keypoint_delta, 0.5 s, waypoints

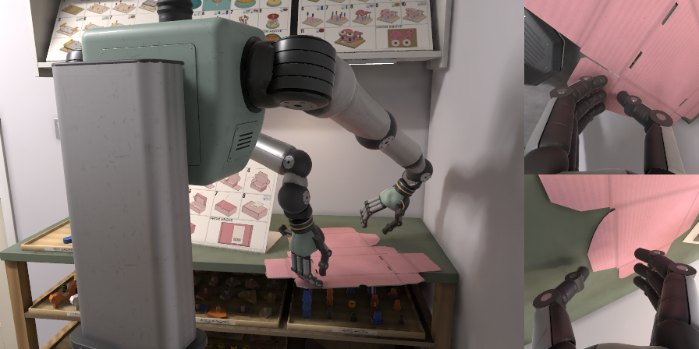R 364 455 1317, -46 84 30, -89 -46 -7, 64, tips 0 -42 145, 23 40 147, 0 40 147, -23 40 147. L 135 483 1013, 27 94 19, 77 -33 55, 13, tips 0 17 145, 23 -15 147, 0 -15 147, -23 -15 146. Base. Camera 508, 0 21 98, 100 2 0

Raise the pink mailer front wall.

R501501499503502501495498501t500500500i500500500m500500500r500500500 L500525499503498501496501497t500501500i500500500m500500500r500500500 B500500500
